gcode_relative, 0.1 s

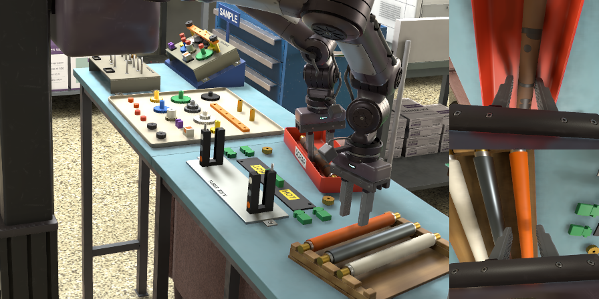R 465 -307 67, 1 0 -100, -22 98 0, 38. L 615 59 25, 10 -2 -100, -97 23 -10, 34. Base. Camera -332 -1357 706, 41 83 -37, 91 -41 6

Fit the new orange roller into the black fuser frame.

T1 G91 G1 X0.2 Y0.9 Z-6.0
